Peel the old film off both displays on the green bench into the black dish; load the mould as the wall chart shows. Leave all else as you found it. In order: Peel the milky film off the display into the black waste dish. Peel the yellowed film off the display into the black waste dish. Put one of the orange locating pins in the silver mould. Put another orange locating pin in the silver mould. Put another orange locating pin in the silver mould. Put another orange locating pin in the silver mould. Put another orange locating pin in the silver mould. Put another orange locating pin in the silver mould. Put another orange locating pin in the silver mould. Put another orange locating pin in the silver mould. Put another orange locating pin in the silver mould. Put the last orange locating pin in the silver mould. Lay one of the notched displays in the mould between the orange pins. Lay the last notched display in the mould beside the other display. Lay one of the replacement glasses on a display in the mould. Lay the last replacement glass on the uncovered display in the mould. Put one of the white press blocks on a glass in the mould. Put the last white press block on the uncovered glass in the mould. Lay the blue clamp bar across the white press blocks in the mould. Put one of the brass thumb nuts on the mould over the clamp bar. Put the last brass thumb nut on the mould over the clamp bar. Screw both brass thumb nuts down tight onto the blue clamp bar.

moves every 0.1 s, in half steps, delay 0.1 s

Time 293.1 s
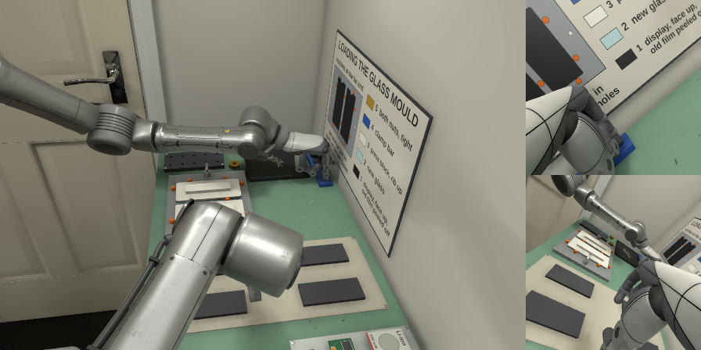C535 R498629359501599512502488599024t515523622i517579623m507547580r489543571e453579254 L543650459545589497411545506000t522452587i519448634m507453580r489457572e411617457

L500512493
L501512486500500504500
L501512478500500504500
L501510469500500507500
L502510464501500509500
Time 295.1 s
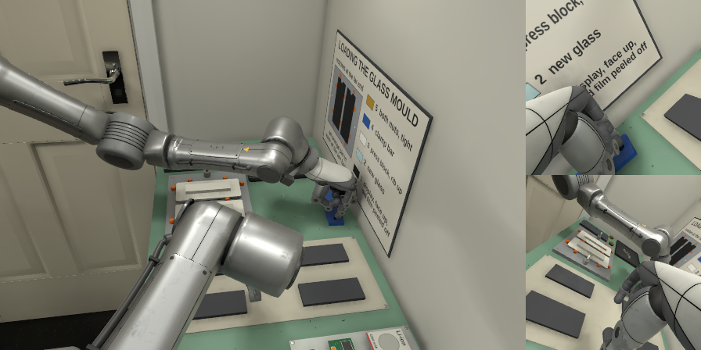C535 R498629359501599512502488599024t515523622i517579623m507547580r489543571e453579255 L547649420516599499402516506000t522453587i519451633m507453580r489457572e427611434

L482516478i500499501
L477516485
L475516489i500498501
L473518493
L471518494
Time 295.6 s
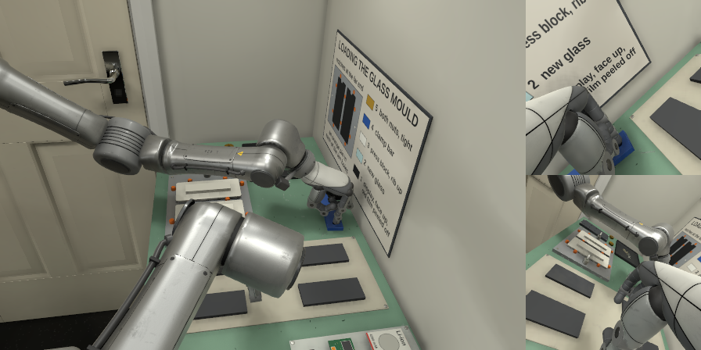C535 R498629359500599512502488599024t515523622i517579623m507547580r489543571e453579254 L542649417516599499401516506000t522453587i518443636m507453580r489457572e424615434

L467518496e481516511
L464518498
L462518499i501507498
L462518499
L463516501i501509498
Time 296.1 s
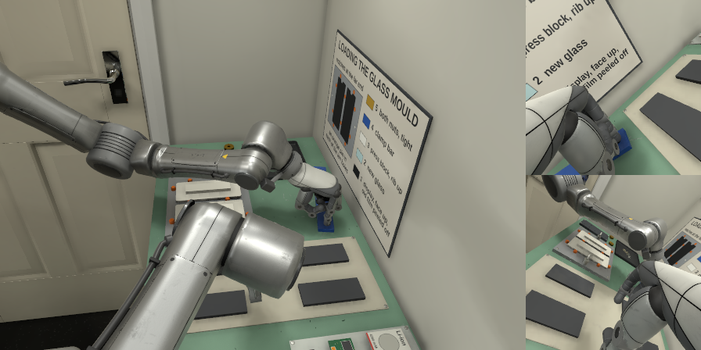C535 R498629359500599512502488599024t515523622i517579623m507547580r489543571e453579254 L535649416516599499402516506000t522453587i518441636m507453580r489457572e418620437

L463516501i501510497
L463518501i502511497
L463518501i502511497
L466518502i502513496
L470518501i502513495
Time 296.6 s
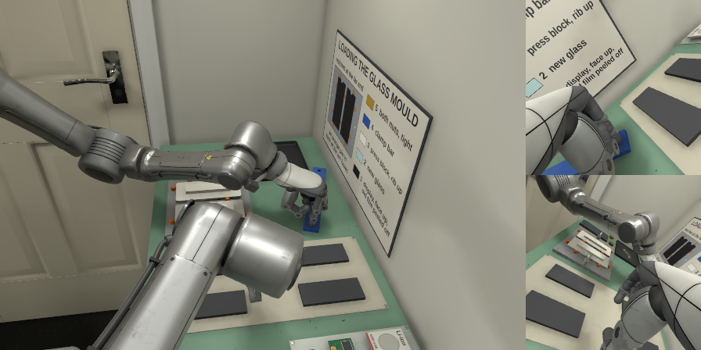C535 R498629359500599512502488599024t515523622i517579623m507547580r489543571e453579254 L528649416516599499402516506000t522453587i518444636m507453580r489457572e412624439

L479518501i502514495
L484518500i503514495
Li502513495
Li502512495
hold
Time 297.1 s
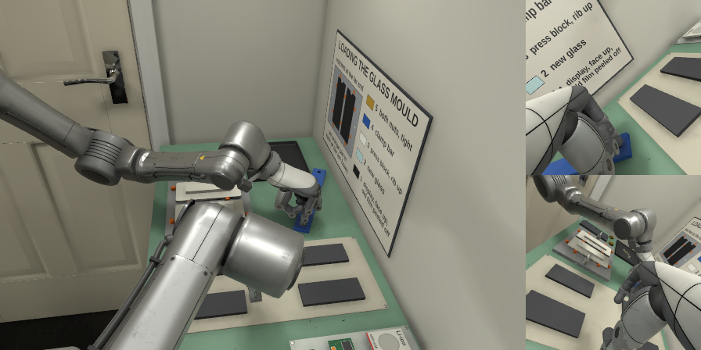C535 R498629359500599512502488599024t515523622i517579623m507547580r489543571e453579254 L526649415516599499401516506000t522453587i519451634m507453580r489457572e410625439

hold
L492508502i501507497
L493496504i501506498
L499476510i501504498
L503456521i500503499
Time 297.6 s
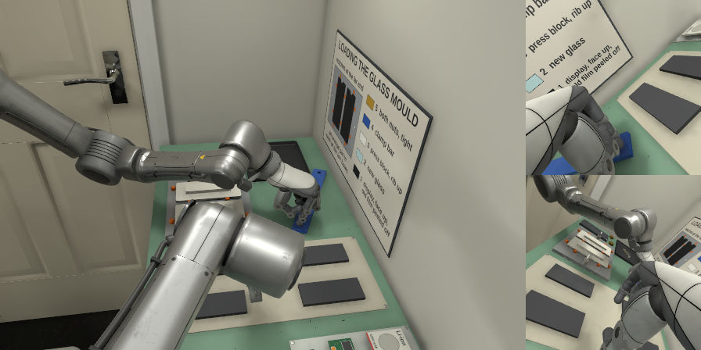C535 R498629359500599512502488599024t515523622i517579623m507547580r489543571e453579254 L525648416514599499401514506000t522454587i520454632m507453580r489457572e411625440

L506444529i500499500
L508442533i500497501
L506456526i499496502
L504472519i499496502
L502484508i499496501
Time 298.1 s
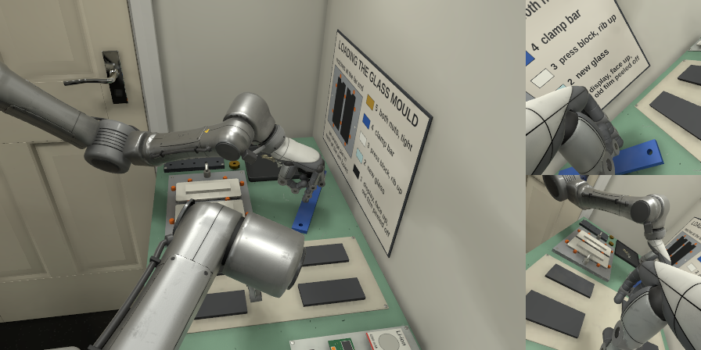C535 R498629359500599512502488599024t515523622i517579623m507547580r489543571e453579254 L527637423514599499401514506000t522453587i519451634m507453580r489457572e414621444

hold
hold
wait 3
L497500502
hold
hold
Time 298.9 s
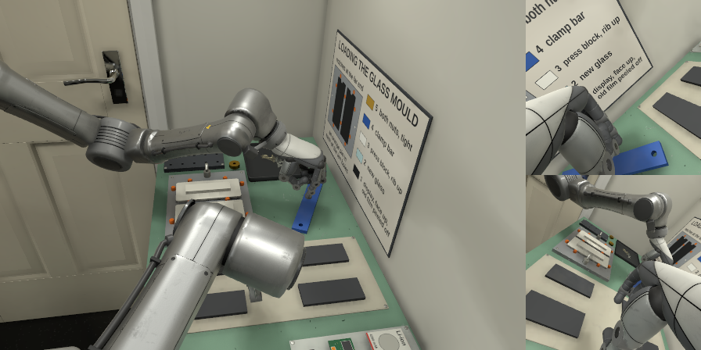C535 R498629359500599512502488599024t515523622i517579623m507547580r489543571e453579254 L527636423514599499401514506000t522453587i519448634m507453580r489457572e415620445

hold
Lt500499502i500497501m500500501
Lt498501519i499482505m499499513
Lt493519541i501466505m498485537
Lt489543543i503451500m499461549
Lt489553525i505459497m501439538
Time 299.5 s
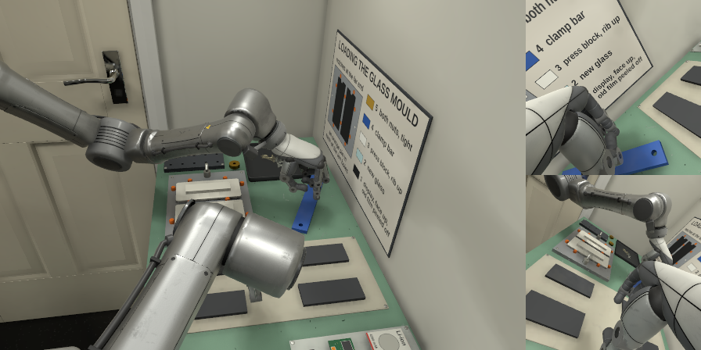C535 R498629359500599512502488599024t515523622i517579623m507547580r489543571e453579254 L527636424514599499401514506028t516471628i519414640m505438619r489457572e415620445

Li506474495m502451516
Lt497517498m502472502
Lt499507498
Lm500497500
L499500505501502502500t501496500i501499499m500505500
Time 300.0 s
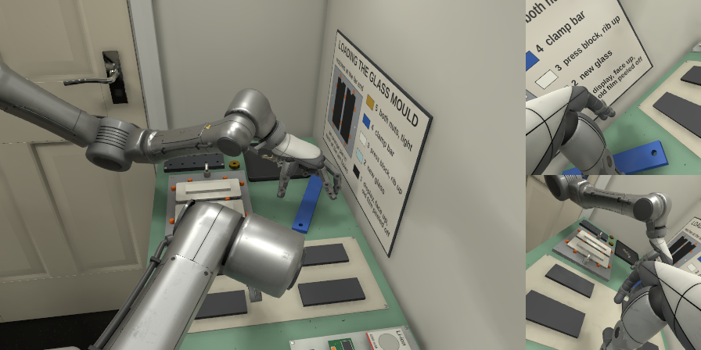C535 R498629359500599512502488599024t515523622i517579623m507547580r489543571e453579254 L527636424514599499401514506104t509510633i525392636m507387635r489457572e415620445

L504500514501504502500t501491501i501502499m500509500
L506502522500508504500t502489501i501505499m500511500
L506502526501510506500t502490500i500506499m500511500
L507502528501510506500t502490500i500507499m500511500
L509504527500510504500t502490500i500508500m500511500
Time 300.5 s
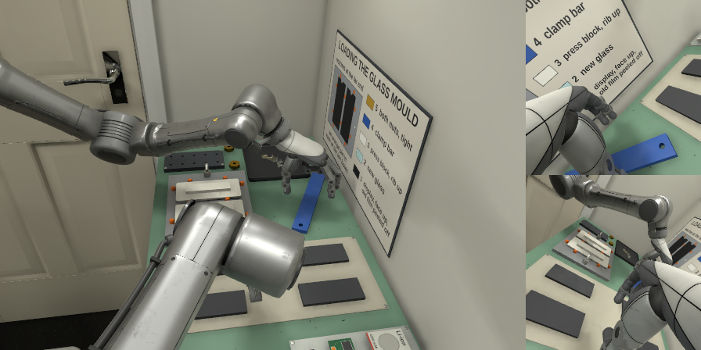C535 R498629359500599512502488599024t515523622i517579623m507547580r489543571e453579254 L529637429510600499401510513076t511495634i525401636m507403635r489457572e417616449

L507504528501510506500t502490500i500509500m500510500
L507502528501510506500t502490500i500510500m500510500
L507502528501510506500t501497500i500511500m500505500
L507504528501510506500t500498500i500504500m500504500
L509506527501510506500t500497500i500504500
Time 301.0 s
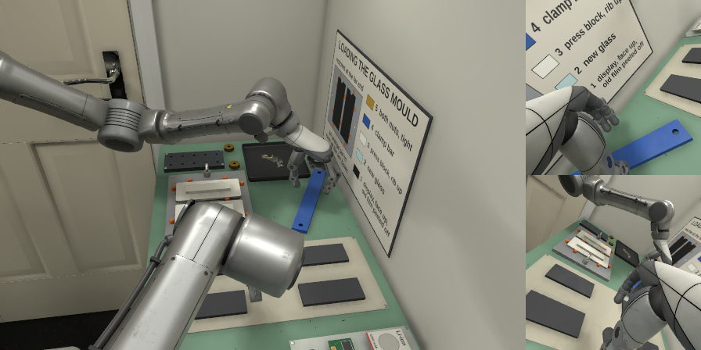C535 R498629359500599512502488599024t515523622i517579623m507547580r489543571e453579254 L532639436504600500403504522052t513484634i525415636m507416635r489457572e421610453

L508510525500510507500t500501500i500501500m500501500
L506512522500508504500t500494499i500505499m500504499r500500499
L503516517501506502500t500499500i500502500m500501500
L501520509t500496500i500502500m500502500
L498520504500500500500t500501500i500499500m500499500
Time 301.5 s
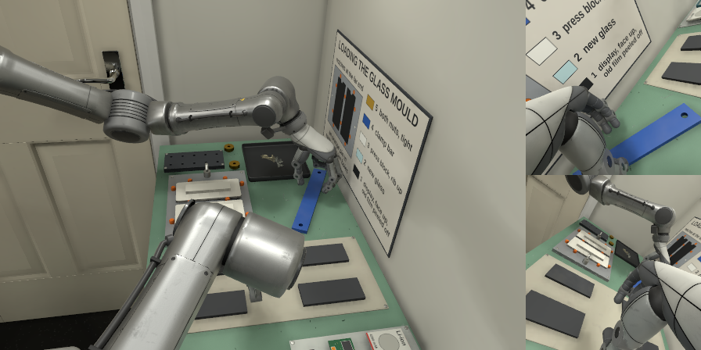C535 R498629359500599512502488599024t515523622i517579623m507547580r489543571e453579254 L534643441500600500404500529045t514480634i525419635m507419635r489457571e423606454

L497516502m500499500r500500501
L498506501t500501500
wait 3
L497498499
hold
hold
L497496499
hold
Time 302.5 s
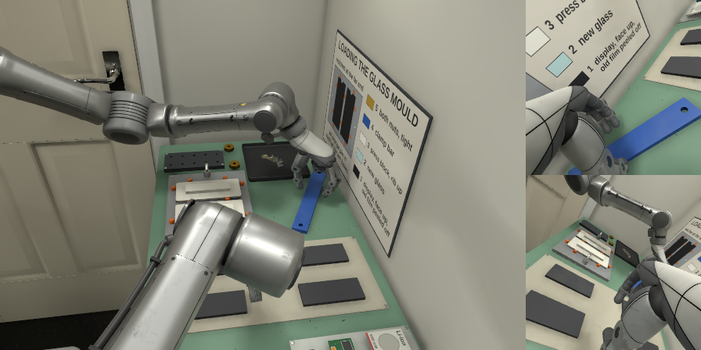C535 R498629359500599512502488599024t515523622i517579623m507547580r489543571e453579254 L533646442500600500404500528046t513481634i526418635m507418635r489457572e423607453

hold
L497498499
L497502499
L496508498500502500500
L496514498
L496516498500502500500
L496514498500502500500
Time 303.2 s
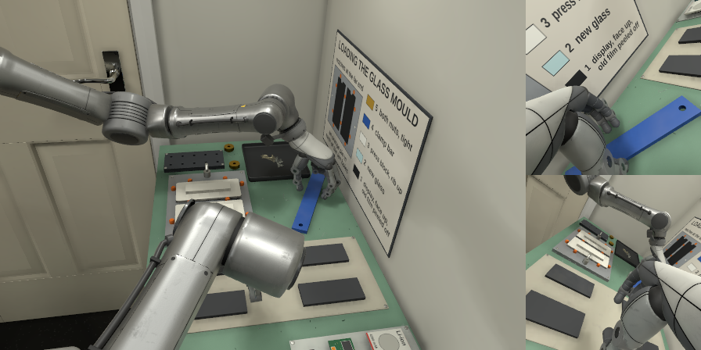C535 R498629359500599512502488599024t515523622i517579623m507547580r489543571e453579254 L533648441500600500404500529046t513481634i525418635m507418635r489457572e423607453

L496508498
L497506499
L497506499
L497506499
hold
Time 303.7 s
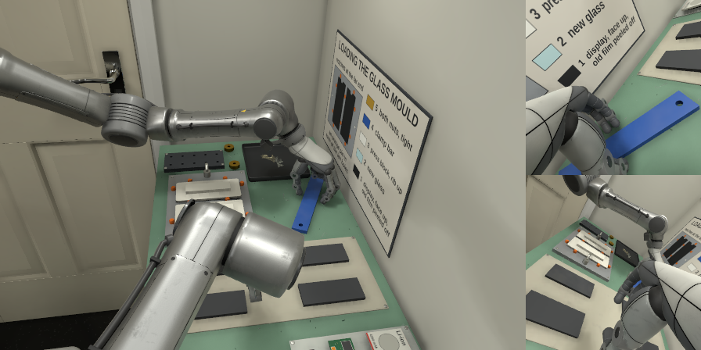C535 R498629359500599512502488599024t515523622i517579623m507547580r489543571e453579254 L533651441500600500405500530046t513481634i525418635m507418635r489457572e423608452

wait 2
Lt500497500i500503500m500503500
Lt501494500i500506500m500507500
Lt501491500i500509500m500510500
Lt502489500i500510500m500511500
Lt500501500i500505500m500503500
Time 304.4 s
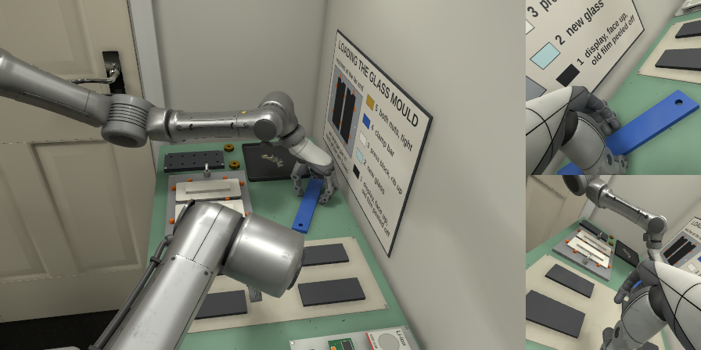C535 R498629359500599512502488599024t515523622i517579623m507547580r489543571e453579254 L533651441500600500405500530033t514475634i526425635m507425635r489457572e423608452

Lt500496499i500500499m500501499r500500499
Lt501489498i499501499m500503498r500500497
Lt501485497i499502499m499504498
Lt501487497i499504499m499505498r500500497
Lt501486497i499507499m499509498r500500497
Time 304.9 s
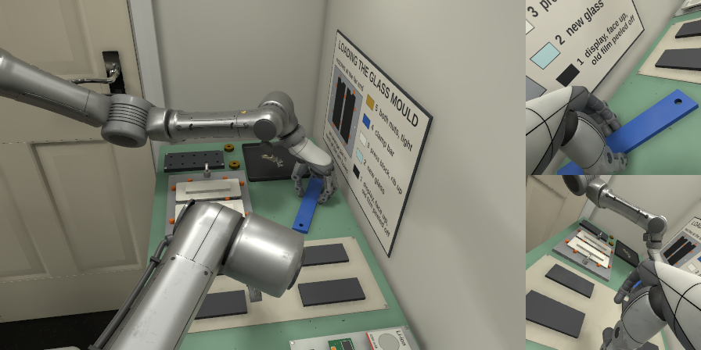C535 R498629359500599512502488599024t515523622i517579623m507547580r489543571e453579254 L533651441499600500405500530032t515473634i525425635m507425635r489457569e423608452

Lt501487497r500500497
Lt501487497r500500497
Lt501486497m500508497r500499497
L496492500t501486497r500499497
L496484500t500486497r500499497
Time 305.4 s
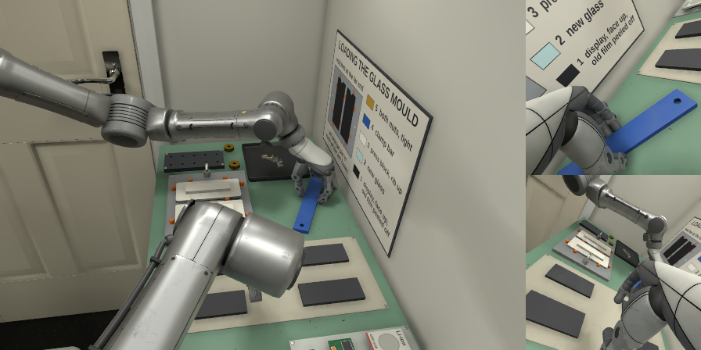C535 R498629359500599512502488599024t515523622i517579623m507547580r489543571e453579254 L533651441499600500405500530031t515474634i525426635m506426635r489456563e422608452

L498466501500498500500t500486497
L500446500500494500500t500486497r500499498
L489428497500488500500t500486497
L472422496500484500500t500486497r500498499
L445436493500482500500t500486497
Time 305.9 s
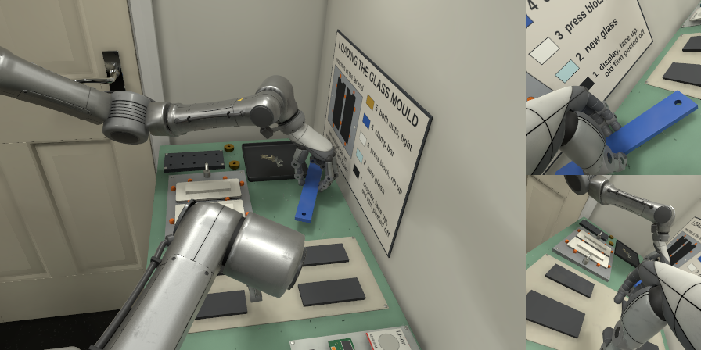C535 R498629359500599512502488599024t515523622i517579623m507547580r489543571e453579254 L531638441500600500403500523031t515474634i525426635m507427635r489454561e422607455

L414466488500480500500t500486497
L391490485500480500500t500486497
L383498483501482502500t500486497
L384498485499482503500t500486497
L386500484499482503500t500485497
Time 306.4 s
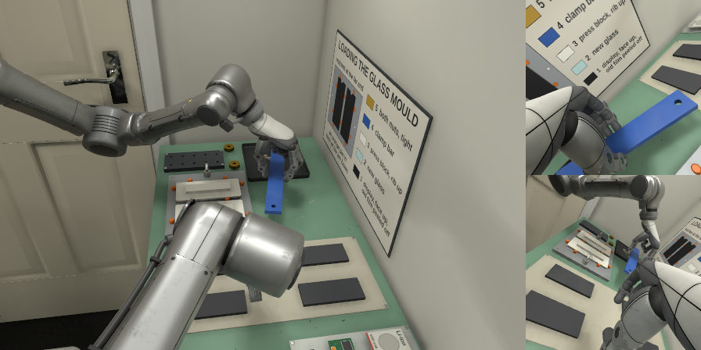C535 R498629359500599512502488599024t515523622i517579623m507547580r489543571e453579254 L505633437501600500400501505031t515474634i525426635m507427635r489453560e403622459

L385500482499480503500t500485497m500507498
L385500482499480503500t500485497
L390498484499482503500t499486497
L401500486501484502500t499486496i500506498
L426504488501488502500t499486496
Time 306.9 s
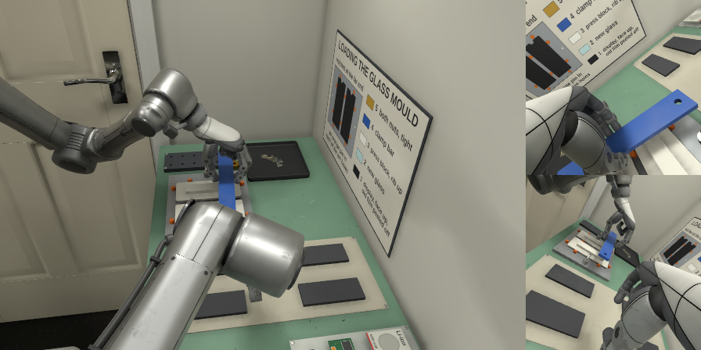C535 R498629359500599512502488599024t515523622i517579623m507547580r489543571e453579254 L476633434501600500401501488031t515474634i525426635m507426635r489453560e384633457

L455512492t499486496
L481512495499498503500t499486497
Lt499486497
L497500499t499486497
Lt499486497
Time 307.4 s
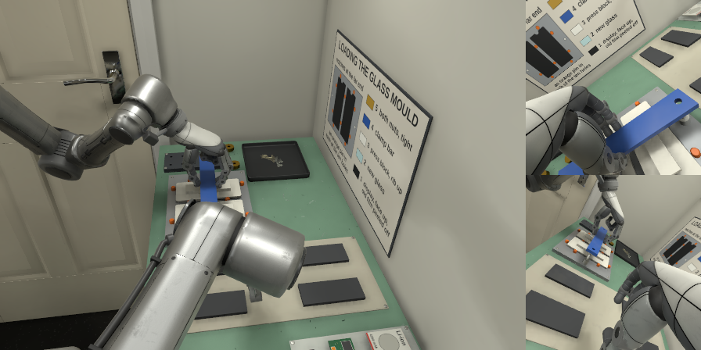C535 R498629359500599512502488599024t515523622i517579623m507547580r489543571e453579254 L471636433500600500401500485031t515474634i526427635m507426635r489453560e379635456

Lt499486497
L497498499t499486496
L497502499t499486496
L498506501t499486497
L498506501t499486497
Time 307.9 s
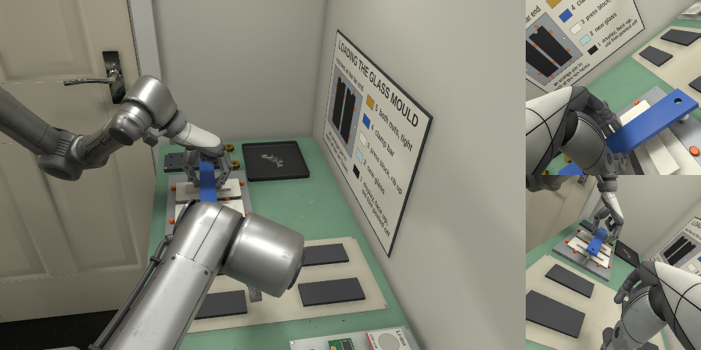C535 R498629359500599512502488599024t515523622i517579623m507547580r489543571e453579254 L471637433500600500401500485031t515474634i526427635m507426635r489453560e378636456

L496506500t499486497
L497506499t499486497
L497506499t499486497
L497506499t499486497
L497506499t499486497m500508497
